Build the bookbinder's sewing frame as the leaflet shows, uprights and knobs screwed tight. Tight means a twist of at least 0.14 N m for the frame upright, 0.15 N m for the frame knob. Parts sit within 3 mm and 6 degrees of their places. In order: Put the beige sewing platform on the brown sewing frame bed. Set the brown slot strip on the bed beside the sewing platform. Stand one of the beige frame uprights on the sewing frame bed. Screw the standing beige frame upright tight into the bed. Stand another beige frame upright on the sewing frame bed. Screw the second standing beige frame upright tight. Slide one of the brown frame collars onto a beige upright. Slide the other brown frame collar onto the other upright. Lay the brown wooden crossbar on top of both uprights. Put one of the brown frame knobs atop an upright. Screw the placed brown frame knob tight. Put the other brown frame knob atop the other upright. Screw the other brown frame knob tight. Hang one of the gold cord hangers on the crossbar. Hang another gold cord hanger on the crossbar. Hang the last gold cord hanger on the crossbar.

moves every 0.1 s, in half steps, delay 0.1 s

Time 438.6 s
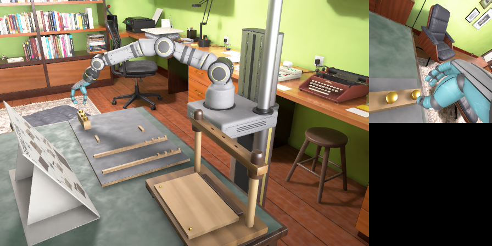C525 R373636588498599488402501522032t513517605i520562606m505562605e477571587

hold
hold
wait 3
R501500498
R503500497
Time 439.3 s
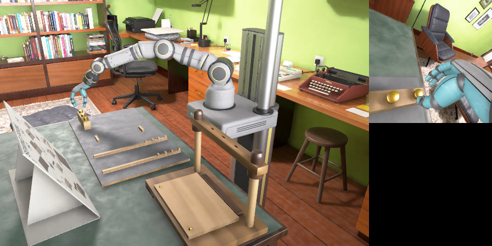C525 R373637588498599488402500522032t513517605i520562606m506562605e477572587

hold
hold
hold
hold
R500512500
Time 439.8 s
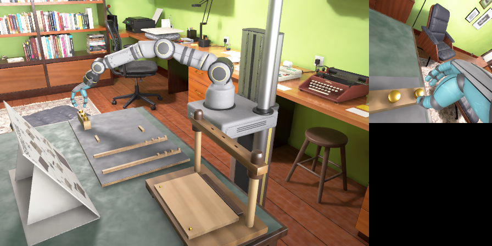C525 R374637588498599488402500522032t513517605i520562606m505562605e477571587

R500524500t500504500i500497500m500497500
R500534500502502501500t500506500i500491500m500491500
R500534500i500489500m500489500
R501526498t500505500i500494500m500495500
